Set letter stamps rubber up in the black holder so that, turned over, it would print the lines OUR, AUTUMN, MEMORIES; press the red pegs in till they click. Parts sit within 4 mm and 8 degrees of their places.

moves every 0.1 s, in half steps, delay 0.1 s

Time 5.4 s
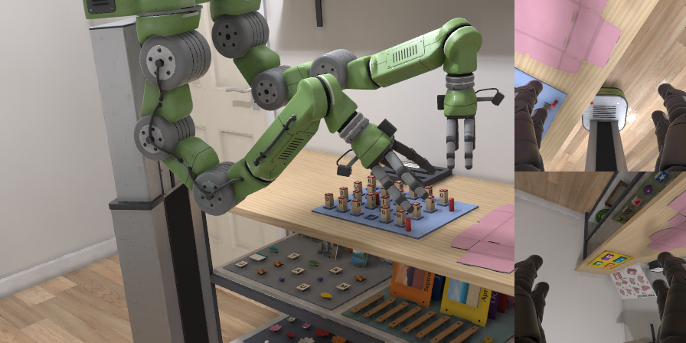C516 R556600562565571473539500592126t518426647i518574647m482574647r482426647e462603610 L599605625500600500462500408126t518574647i518426647m482426647r482574647e539558668

B509509425
B509508429
B509508433
B508507437
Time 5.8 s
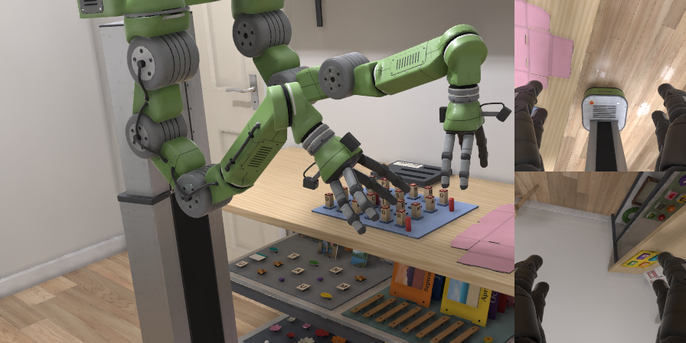C516 R535600543558571459558500582126t518426647i518574647m482574647r482426647e454603610 L590605595500600500442500418126t518574647i518426647m482426647r482574647e541558651

B507507442
B507506448
B506505453
B505505459
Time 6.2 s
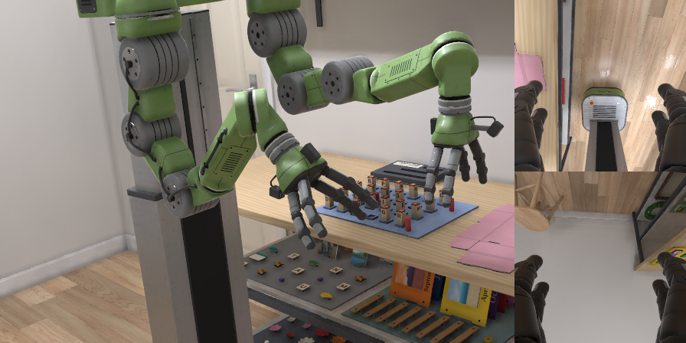C516 R516600532550571450570500571126t518426647i518574647m482574647r482426647e447603611 L579605574500600500430500429126t518574647i518426647m482426647r482574647e540558637

B504504466
B504503473
B503502479
B502502485
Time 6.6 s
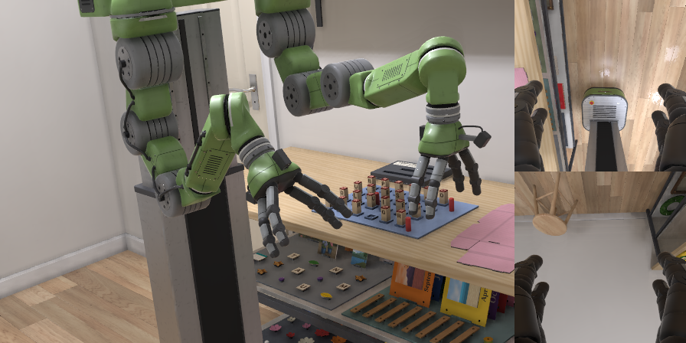C516 R506600527545571446576500564126t518426647i518574647m482574647r482426647e445603612 L572605563500600500424500435126t518574647i518426647m482426647r482574647e539558632

B501501492
hold
hold
hold
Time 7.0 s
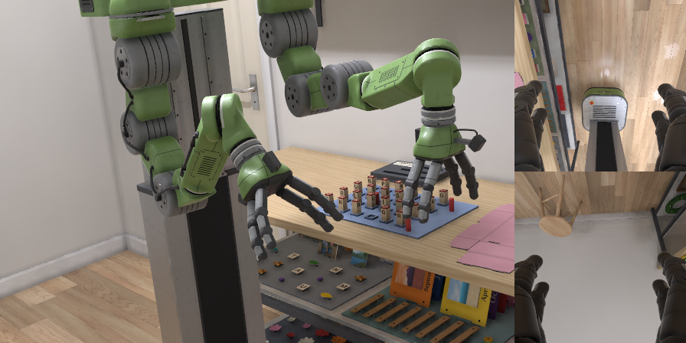C516 R502600526544571445578500562126t518426647i518574647m482574647r482426647e444603612 L569605560500600500422500438126t518574647i518426647m482426647r482574647e538558629

L517504515498492500500t500494500i500506500m500506500r500494500
L540510528498484500500t500489500i500511500m500511500r500489500
L565516544498476498500t500489500i500511500m500511500r500488500
L584520561496468498500t500491500i500511500m500511500r500489500
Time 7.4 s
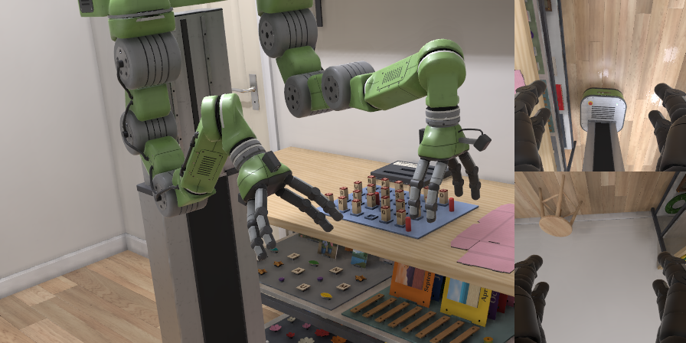C516 R502600525544571445578500562126t518426647i518574647m482574647r482426647e444603612 L573606562500600499425500433119t518568647i518432647m482432647r482568647e540560631

L593524576494462498500t500494500i500511500m500511500r500489500
L596524586496458496500t500495500i500511500m500511500r500489500
L592524592496456496500t500495500i500511500m500511500r500489500
L588524597496458496500t500493500i500511500m500511500r500489500
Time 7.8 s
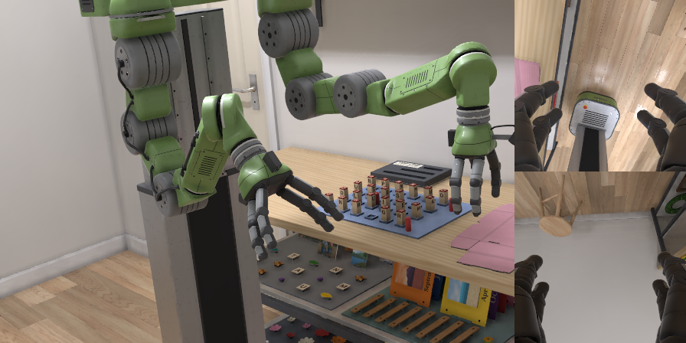C516 R502600526544571445578500562126t518426647i518574647m482574647r482426647e444603612 L595612579502600496449498414093t518557647i518448647m482448647r482552647e549568643

L583524603496458496500t500492500i500511500m500511500r500489500
L575524607498456494500t500491500i500511500m500511500r500488500
L569524612498456494500t500491500i500512500m500512500r500488500
L563522614498458494500t500491500i500512500m500512500r500488500
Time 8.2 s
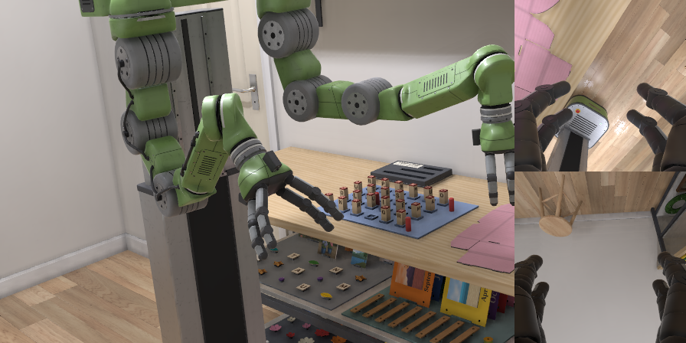C516 R502600526544571445578500562126t518426647i518574647m482574647r482426647e444603612 L613618600507600494479495402070t518546647i518461647m482461647r482538647e553576655

L555522617500458494500t500492500i500512500m500512500r500488500
L548522621500458496500t500490500i500511500m500511500r500489500
L538520624500458496500t500488500i500506500m500506500r500494500
L532518626500456494500t500488500i500504500m500504500r500496500
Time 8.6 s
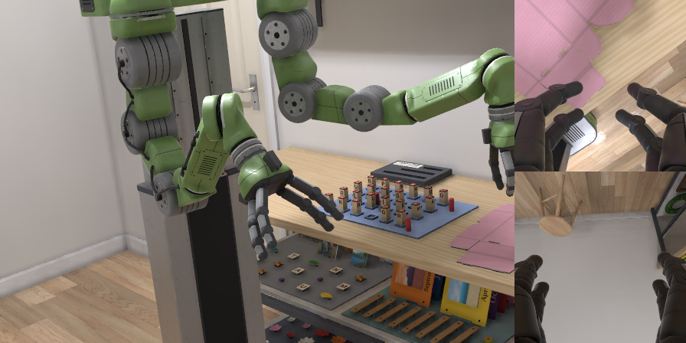C516 R502600526544571445578500562126t518426647i518574647m482574647r482426647e444603612 L625622622511599495506494400047t518537647i518474647m482474647r482526647e554581664

L524518627500456494500t500498499i500504499m500504499r500496499
L516518627500456494500t500495498i500510497m500510497r500490497
L508518630502456494500t500495500i500501500m500501500r500500499
L500518630504456494500t500494500i500505499m500505499r500495499
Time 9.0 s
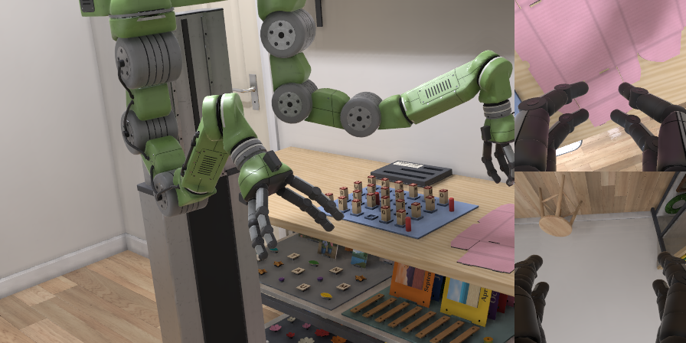C516 R502600526544571445578500562126t518426647i518574647m482574647r482426647e444603612 L632626652517599498541491409028t518526646i518482645m482482645r482517645e550588678

L490518631504456494500t500501500i500496501m500496501r500505501
L482516629502456494500t500499500i500499500m500499500r500501501
L474514626504456496500i500496501m500496501r500504501
L466514624504456496500
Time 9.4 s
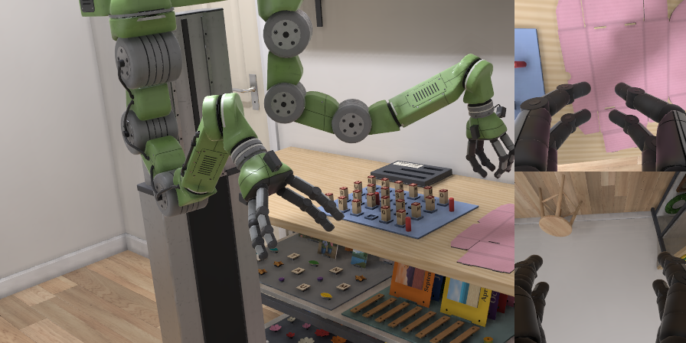C516 R502600526544571445578500562126t518426647i518574647m482574647r482426647e444603612 L631630677520598504565489425027t518524646i518481646m482481646r482519646e545592685

L458514623504456496500
L449514619506456496500
L439512616506454496500
L431512611506454496500
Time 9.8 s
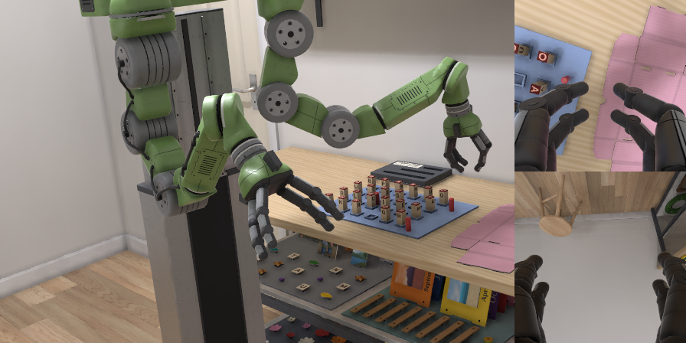C516 R502600526544571445578500562126t518426647i518574647m482574647r482426647e444603612 L621634707521597514587488453027t518522646i518479647m482479647r482521646e534597692

L423512607506454498500
L416512601506454498500
L410510594506454498500
L403510586506454498500
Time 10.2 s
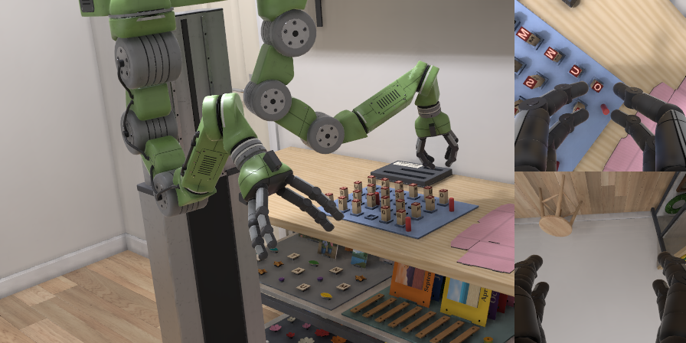C516 R502600526544571445578500562126t518426647i518574647m482574647r482426647e444603612 L605636730518596523598485484027t518522646i518479647m482479647r482521646e523600693

L395510579508452499500
L388510571508452499500
L384508561508452499500
L381508552506452502500
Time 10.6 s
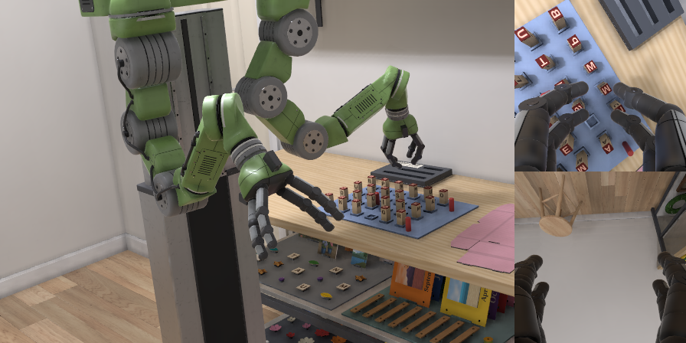C516 R502600526544571445578500562126t518426647i518574647m482574647r482426647e444603612 L586638745512594531598483514027t518522646i518479647m482479647r482521646e515602690

L376508540506450502500
L376506530508450501500
L385506519506456504500
L400504510506462504500
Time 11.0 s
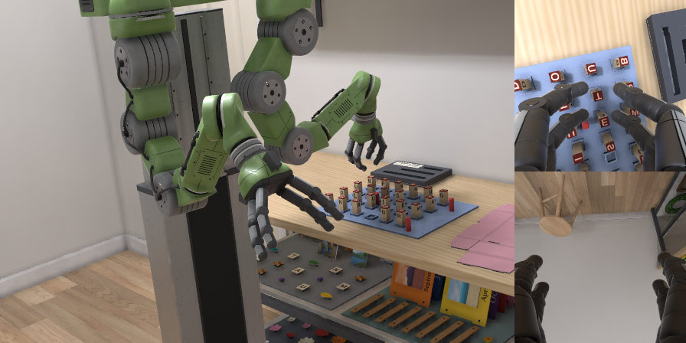C516 R502600526544571445578500562126t518426647i518574647m482574647r482426647e444603612 L560639755500593537586481547027t518522646i518479647m482479647r482521646e505602683

L428504505504472504500
L456502501502482504500
L480502501
L492502501
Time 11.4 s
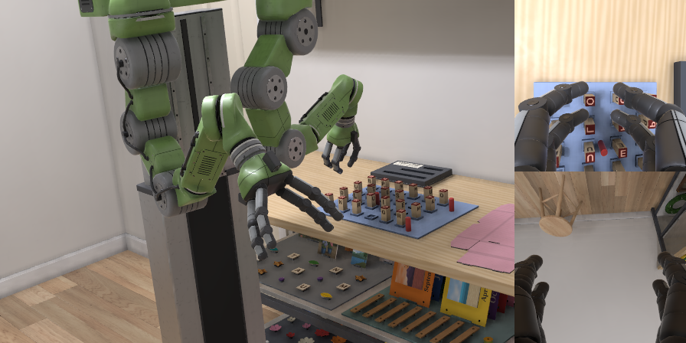C516 R502600526544571445578500562126t518426647i518574647m482574647r482426647e444603612 L544640756491592539575481564027t518522646i518479647m482479647r482521646e501602676

hold
L500500502500500500500
hold
L498504502
L496530502
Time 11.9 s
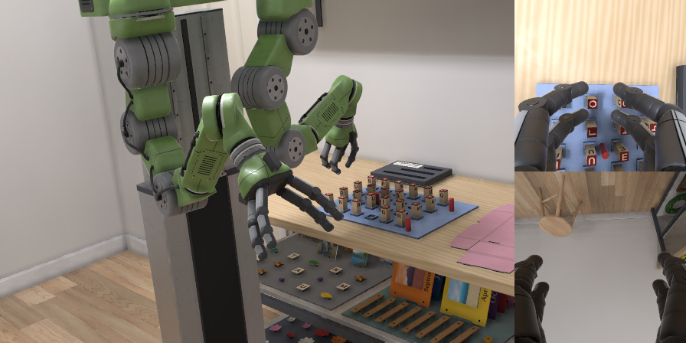C516 R502600526544571445578500562126t518426647i518574647m482574647r482426647e444603612 L543640756490592539574481564027t518522646i518479647m482479647r482521646e501602676

L496554504
L498556502
L500540502
L498522500
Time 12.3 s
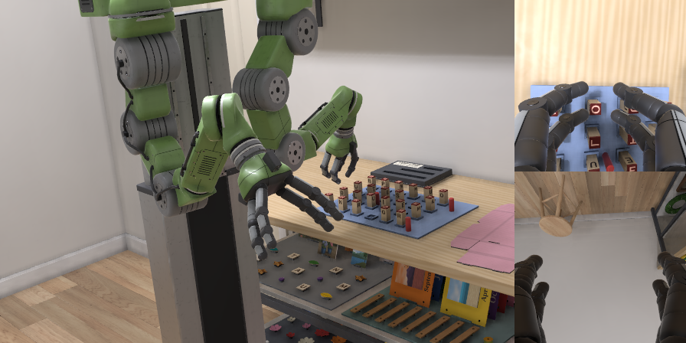C516 R502600526544571445578500562126t518426647i518574647m482574647r482426647e444603612 L543650757490592539574481564027t518522646i518479647m482479647r482521646e500604675

hold
L498500502
hold
L500502500t500498500i500503500m500503500r500498500
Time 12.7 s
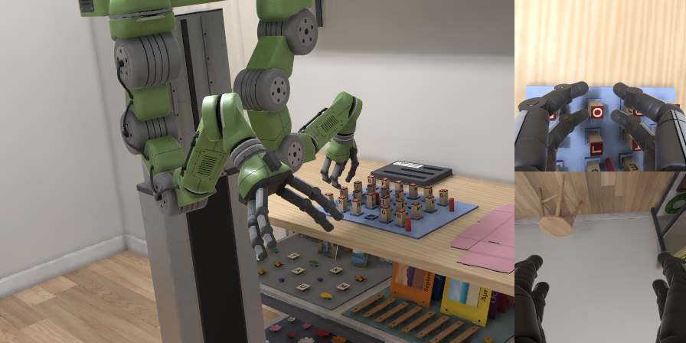C516 R502600526544571445578500562126t518426647i518574647m482574647r482426647e444603612 L543651757490592539575481564027t518522646i518479647m482479647r482521646e500605675

L500514500t500496500i500505500m500505500r500496500
L500526502t500496500i500505500m500505500r500496500
L498526502t500496500i500505500m500505500r500496500
L498520500t500496500i500505500m500505500r500496500
